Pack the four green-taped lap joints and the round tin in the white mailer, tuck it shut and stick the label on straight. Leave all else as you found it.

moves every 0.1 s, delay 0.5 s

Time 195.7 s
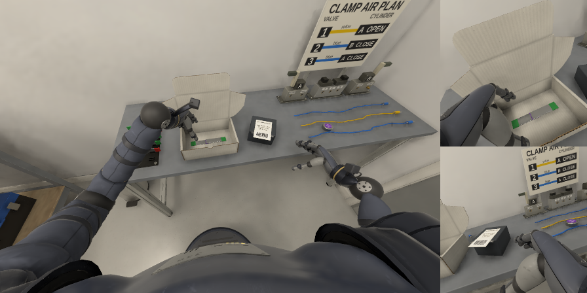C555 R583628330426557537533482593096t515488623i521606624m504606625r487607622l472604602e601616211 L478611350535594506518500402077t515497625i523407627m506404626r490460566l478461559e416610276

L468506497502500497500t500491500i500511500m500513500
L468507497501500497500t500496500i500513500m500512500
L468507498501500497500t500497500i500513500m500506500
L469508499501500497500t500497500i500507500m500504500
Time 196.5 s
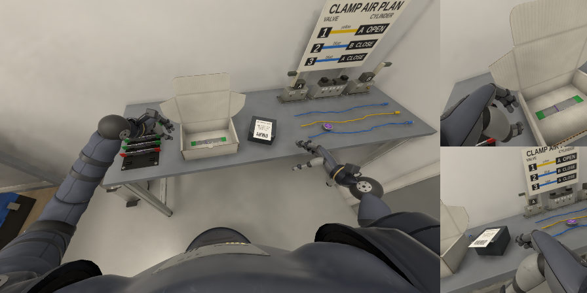C555 R583628330426557537533482593096t515488623i521606624m504606625r487607622l472604602e601616211 L452616347542590510518503402025t515472625i524431626m506434626r490460566l478461559e398609257

L472512504502500498500m500498501r500500501
L472513505
L472513505501500498500
L472513505501500498500
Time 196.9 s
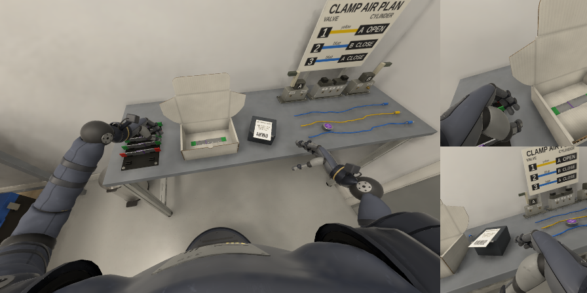C555 R583628330426557537533482593096t515488623i521606624m504606625r487607622l472604602e601616211 L439620347545588512518504402014t516467624i523437625m506439624r490460565l479461558e392607249

L472513505501500498500
L473512505501500498500
L476511504
L480510503501500499500
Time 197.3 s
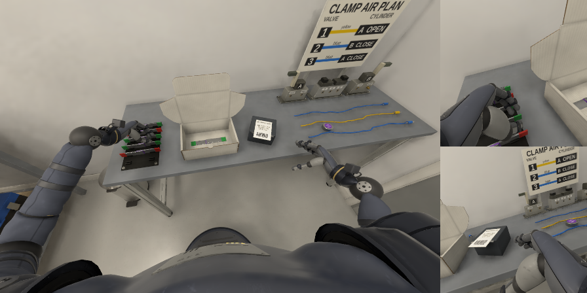C555 R583628330426557537533482593096t515488623i521606624m504606625r487607622l472604602e601616211 L427625349548587513518505402018t515470625i524437626m506437626r490460566l479461559e388605243

L486507502
L491504501
hold
L499500501
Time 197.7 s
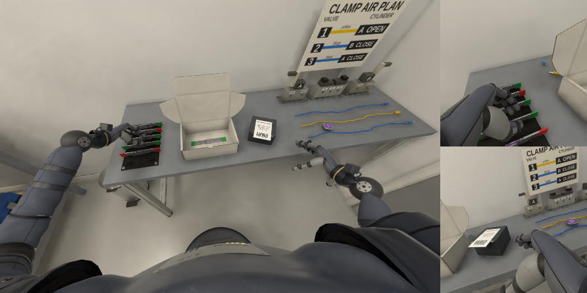C555 R583628330426557537533482593096t515488623i521606624m504606625r487607622l472604602e601616211 L415630351551585514518506402018t515470625i524437626m506437626r490460566l479461559e387603241

hold
hold
L500502500
L500505500
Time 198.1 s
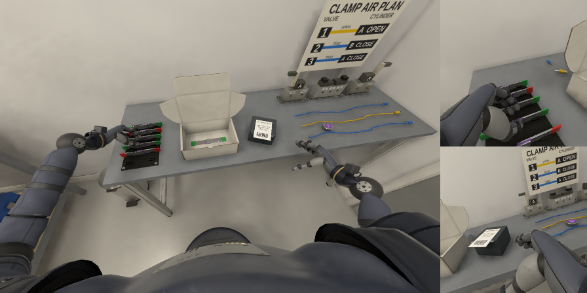C555 R583628330427557537533482593096t515488623i521606624m504606625r487607622l472604602e601616211 L410633352551585515518506402018t515470625i524437626m506437626r490460566l479461559e386603241

L500510499
L500513499
L501513500501499500500
L501512500
L500509500
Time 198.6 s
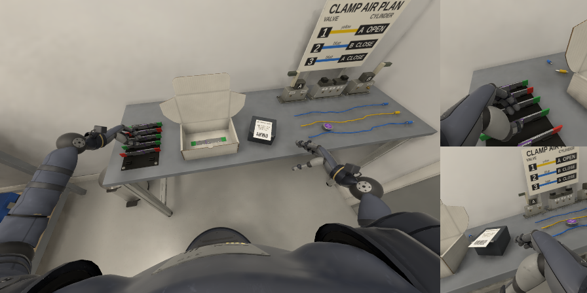C555 R583628330426557537533482593096t515488623i521606624m504606625r487607622l472604602e601616211 L410633352551585515518507402018t515470625i524437626m506437626r490460566l479461559e387603241

L500506500
hold
hold
hold
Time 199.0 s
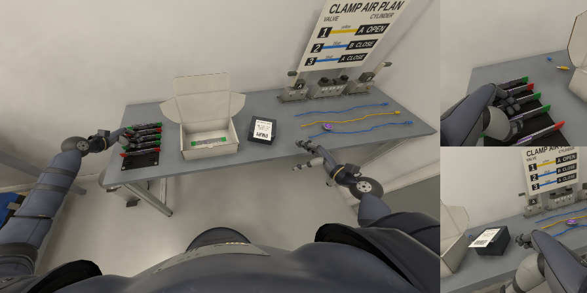C555 R583628330427557537533482593096t515488623i521606624m504606625r487607622l472604602e601616211 L410638352551585515518507402018t515470625i524437626m506437626r490460566l479461559e388605241

hold
Lt500494500i500506500m500506500
hold
Lt500494500i500506500m500506500
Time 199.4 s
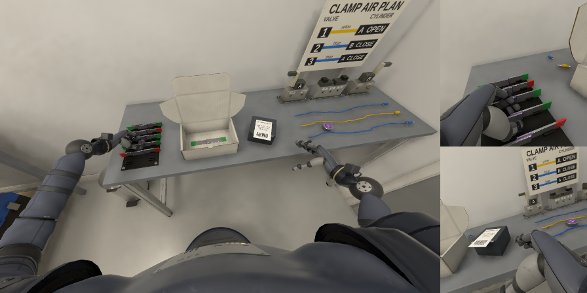C555 R583628330426557537533482593096t515488623i521606624m504606625r487607622l472604602e601616211 L410641352551584516519507402018t515470625i524437626m506437626r490460566l479461559e389606241

Lt500494500i500506500m500506500
Lt500495500i500506500m500506500
Lt500498499i500503499m500501499
Lt501490496i499505497m500504497r500500499
Lt502481492i498508496m499507495r500500497l500500497
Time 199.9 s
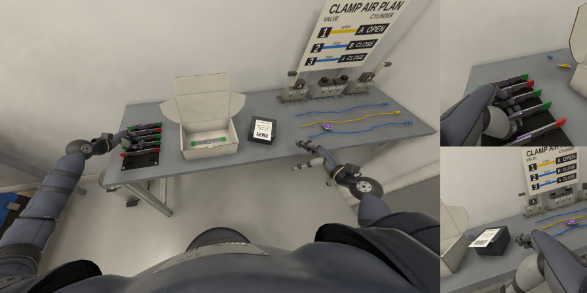C555 R583628330426557537533482593096t515488623i521606624m504606625r487607622l472604602e601616211 L410641352551584516519507402009t515466625i524441626m506441626r490460566l479461559e389606241

Lt502477490i497510496m499510495
Lt502478491r500500497
L500497500i497511496r500500497l501500498
L500493500t502480492m500510495l501499498
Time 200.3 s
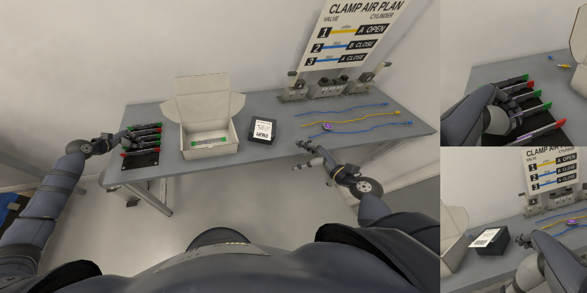C555 R583628330426557537533482593096t515488623i521606624m504606625r487607622l472604602e601616211 L410641352551584516519507402003t515463626i524445626m506445626r490460566l479461559e389606241

L502485500499501500500r500500497l500499498
L507478501498501499500
L516473502497501498500r500499497l500500498
L528472503495503497500
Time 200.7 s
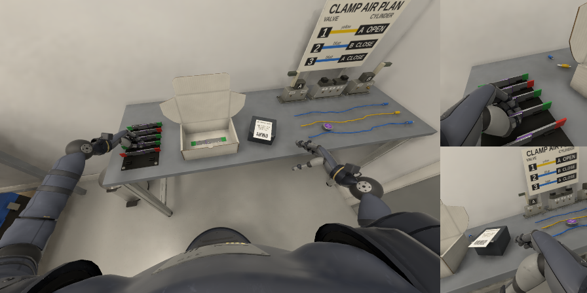C555 R583628330426557537533482593096t515488623i521606624m504606625r487607622l472604602e601616211 L410641352551585516519507402001t515461624i524445626m506445625r490460563l479461556e389606241

L537471503493504496500r500499498l500499498
L543473503492503496500
L545476503492503497500
L547478502493503497500r500499499l500499499
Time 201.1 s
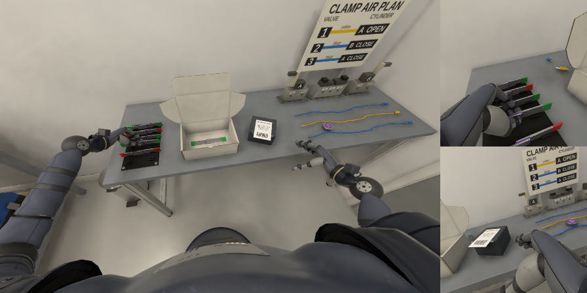C555 R583628330427557537533482593096t515488623i521606624m504606625r487607622l472604602e601616211 L411635352552584515518506402001t515461624i523445626m507445625r490460560l479460554e388604242

L548480500494502498500
L549483499495502498500
L550486499496501498500r499499499
L551488498496501499500
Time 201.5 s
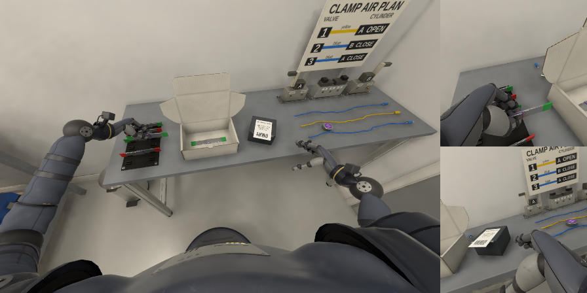C555 R583628330427557537533482593096t515488623i521606624m504606625r487607622l472604602e601616211 L426623353556583505514496401001t515461624i523445626m507445625r490459557l478459552e388603250

L551491497496500500500
L551496497495500500500
L550502497494499500500
L549508497492498501500
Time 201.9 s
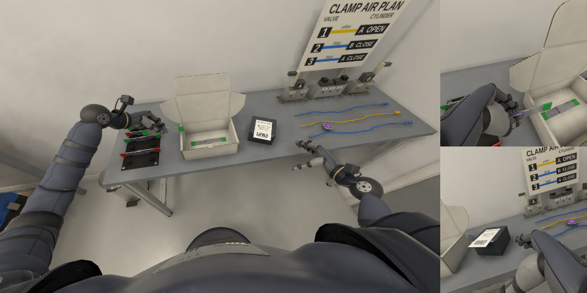C555 R583628330427557537533482593096t515488623i521606624m504606625r487607622l472604602e601616211 L446615353559581495511487401001t515461624i523445626m507445625r490458556l478458551e394603261

L545513498491497502500
L540517498490497502500
L531515498491497501500
L521510498494498501500
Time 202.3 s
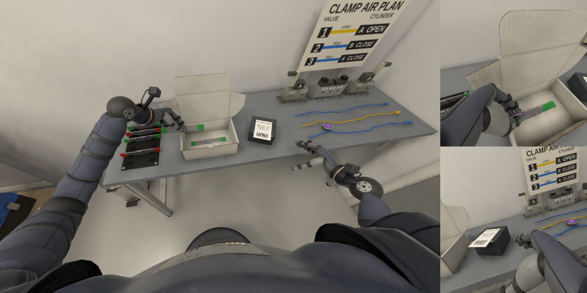C555 R583628330427557537533482593096t515488623i521606624m504606625r487607622l472604602e601616211 L468611352560580490510480403001t515461624i523445626m507445625r490457556l478458551e404605271

L511505499497499501500
L504502500
hold
hold
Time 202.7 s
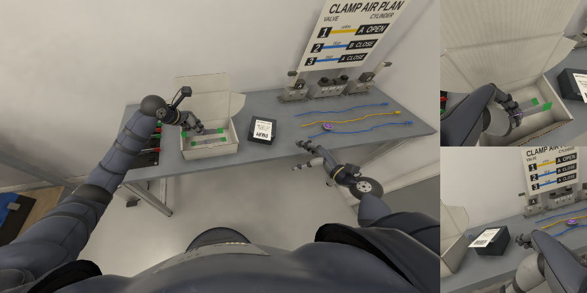C555 R583628330427557537533482593096t515488623i521606624m504606625r487607622l472604602e601616211 L487617351558579482514468406001t515461624i523445626m507445625r490457556l478458551e416607280

L499507500
L500515500
L500525500
L500532500t502484494i499508496m499508496
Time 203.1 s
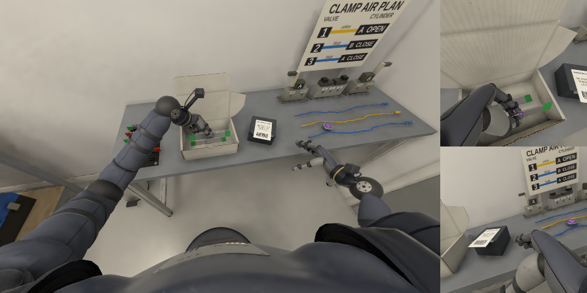C555 R583628330427557537533482593096t515488623i521606624m504606625r487607622l472604602e601616211 L493620350558579478517462409001t515461624i523445626m507445625r490457556l478458551e422607282

L499534499t501495498i500503499m500503499
L499531499t500501500i500499500m500499500
L500523500t500502500i499498500m500498500
L500514501t500503500i500497500m500497500
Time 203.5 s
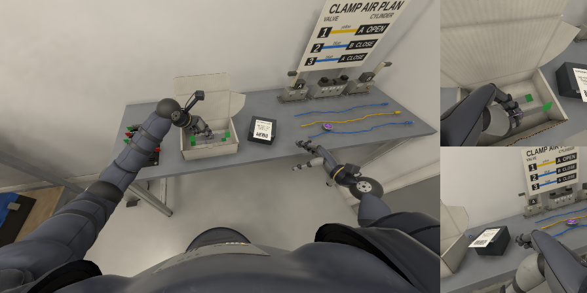C555 R583628330426557537533482593096t515488623i521606624m504606625r487607622l472604602e601616211 L493623351558579478516463409001t515461624i523445626m507445625r490457556l478458551e421608281

L500506501t500503500i500496500m500496500
L499501502501499500500t500506500i500493500m500494500r500500503l501502503
L499497503502500500500t500504500i500495500r500501504l501503504
L499495503503500501500r500502507l500501503
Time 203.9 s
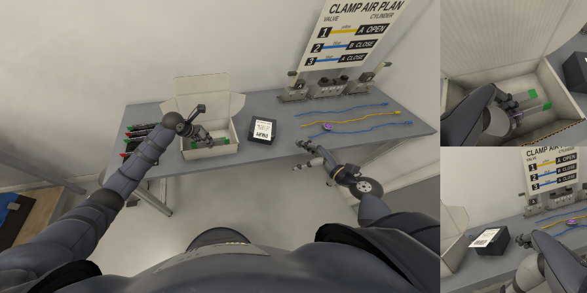C555 R583628330426557537533482593096t515488623i521606624m504606625r487607622l472604602e601616211 L493636350558578478516462409003t515463624i524445626m507445626r490457556l478458551e422613276

L500495503503500501500t500501500r500500504l500501502
L500497502503500500500r500499503l500500502
L500498501502500500500r500500502
Lr500500502l501500502
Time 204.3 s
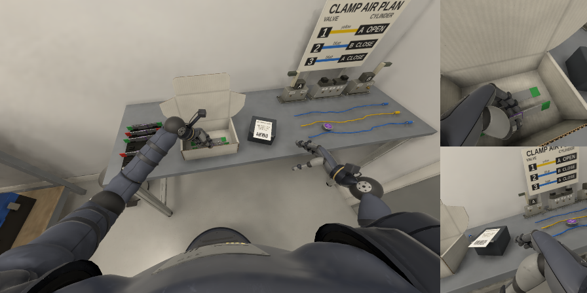C555 R583628330426557537533482593096t515488623i521606624m504606625r487607622l472604602e601616211 L493640351558579479517463409012t515467624i524439626m507440625r490457557l478458552e422614275

hold
Lr500501501l500500502
L500499500r500501501l500500502
L499492500501500500500
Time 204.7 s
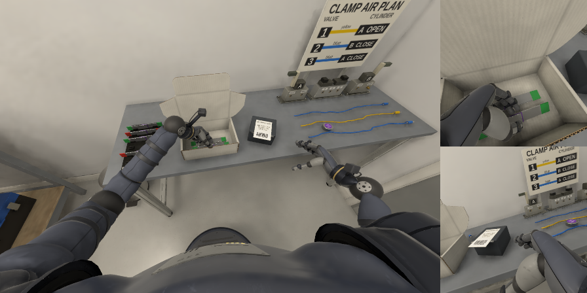C555 R583628330426557537533482593096t515488623i521606624m504606625r487607622l472604602e601616211 L493638352557580482517467407018t515469624i524437626m507437626r490458563l478460556e422613275

L497483500503500501500
L488474501507501502500r500500501e486492502
L478467501510501503500
L468465501511502504500
L461469501511502504500
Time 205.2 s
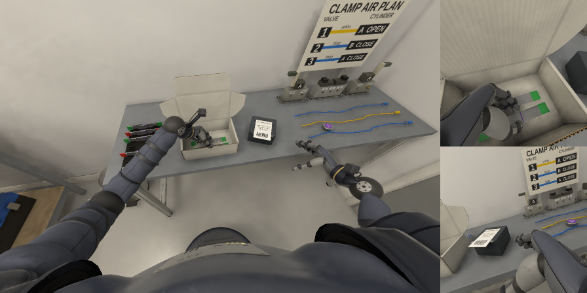C555 R583628330426557537533482593096t515488623i521606624m504606625r487607622l472604602e601616211 L493638352557580482517468407018t515469624i524437626m507437626r490459565l478460558e422613275

L456475501510502503500
L452483500509502502500
L449490499507501501500
L447496499505500501500
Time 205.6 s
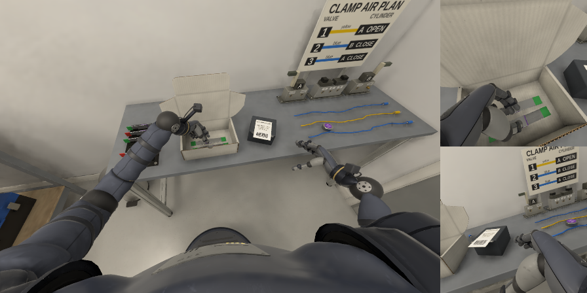C555 R583628330426557537533482593096t515488623i521606624m504606625r487607622l472604602e601616211 L488628353555583490517477404018t515470624i524437626m507437626r490459566l478461559e416611275

L447502500504500500500
L448506502504500500500
L448510505503499500500
L449513506503499500500
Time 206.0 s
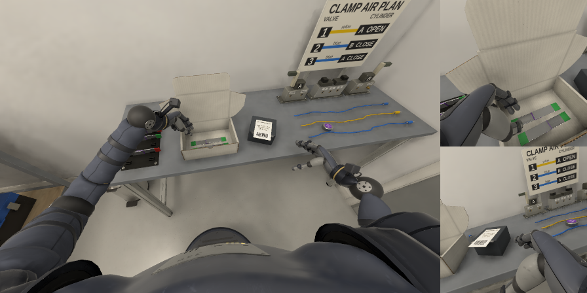C555 R583628330426557537533482593096t515488623i521606624m504606625r487607622l472604602e601616211 L470617354550586501515492401018t515470624i524437626m507437626r490459566l478461559e403606270

L450517508503499499500
L452519510503499499500
L453522512503499499500
L456523512503499500500
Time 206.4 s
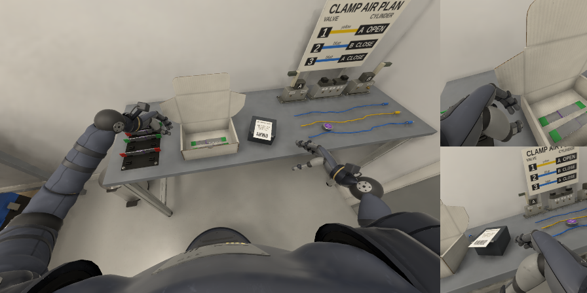C555 R583627330426557537533482593096t515488623i521606624m504606625r487607622l472604602e601616211 L447617354550586507515500401018t515470624i524437626m507437626r490459566l478461559e392602258

L463524510502498500500
L473524507
L484523504501499500500
L493519502
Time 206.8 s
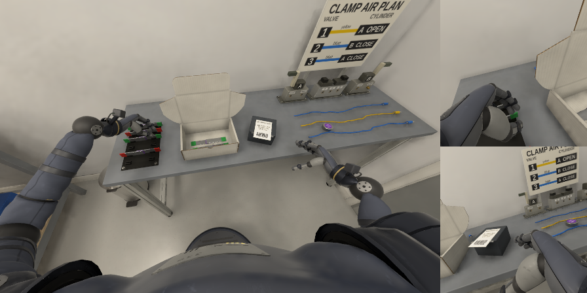C555 R583627330426557537533482593096t515488623i521606624m504606625r487607622l472604602e601616211 L426624357551586511516504401018t515470624i524437626m507437626r490459566l478461559e386599251

L498515501
L500509501500500500500
L500504500
hold
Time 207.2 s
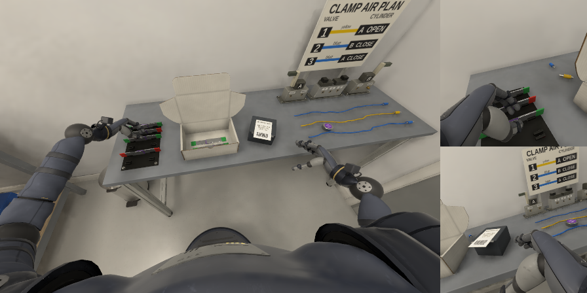C555 R583627330427557537533482593096t515488623i521606624m504606625r487607622l472604602e601616211 L410634362551585515518506402018t515470624i524437626m507437626r490459566l478461559e387600251

hold
hold
Lt500495500i500506500m500506500
hold
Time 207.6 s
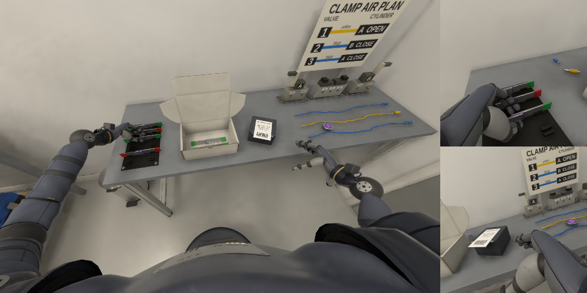C555 R583628330427557537533482593096t515488623i521606624m504606625r487607622l472604602e601616211 L408640362551585515518507402018t515470624i524437626m507437626r490459566l478461559e388602251

Lt500495500i500506500m499506500
Lt500496500i500506500m499506500
Lt500496500i500506500m500506500
Lm500501499
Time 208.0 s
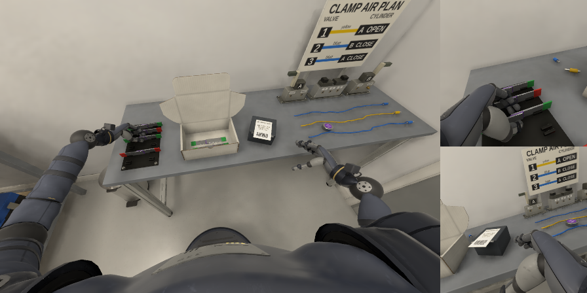C555 R583628330426557537533482593096t515488623i521606624m504606625r487607622l472604602e601616211 L408641362551585515518507402018t515470624i524437626m507437626r490459566l478461559e389602251

Lt500492497i499505498m500504497r500500499
Lt501484493i498508496m499507495r500500497l501500498
Lt502478491i497510495m499510495
Lr500500497l501500497
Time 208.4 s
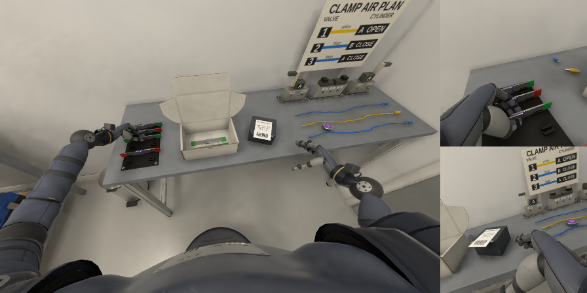C555 R583628330426557537533482593096t515488623i521606624m504606625r487607622l472604602e601616211 L408641362551585515518507402005t515464624i524444626m506444626r490459566l478461559e389602251

L500497500i497511496r500500497
L500492500t503480492r500500497l501500498
L503485499r500500497l500500498e494493499
L508478497499500500500e492490499
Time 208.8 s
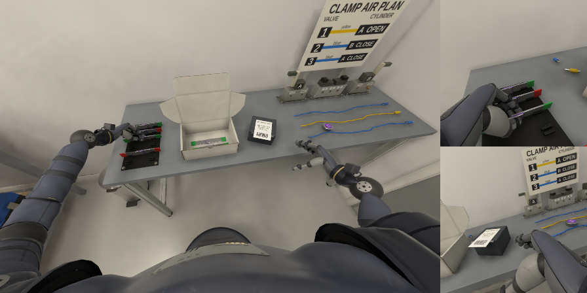C555 R583628330426557537533482593096t515488623i521606624m504606625r487607622l472604602e601616211 L408641362551585515518507402002t515463624i524446626m506446625r490459565l479461559e389602251

L516473494497501499500i497511495r500499497l500500498
L527471491495502497500
L536471489493503497500r500499498l500499498
L542473488492503497500
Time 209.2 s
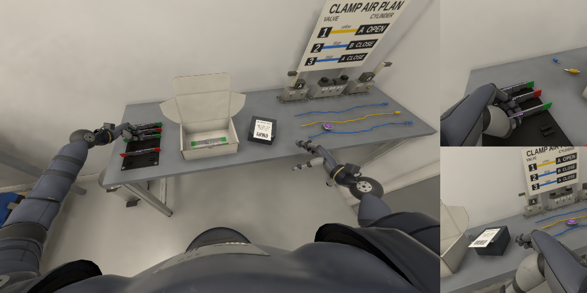C555 R583628330427557537533482593096t515488623i521606624m504606625r487607622l472604602e601616211 L408639362551585515518507402001t515462624i524446626m506446625r490460561l479460556e388602251

L545476489492503497500r500499498
L546478490492503497500
L547481491491502497500r499499499l500499499
L549484493491502498500
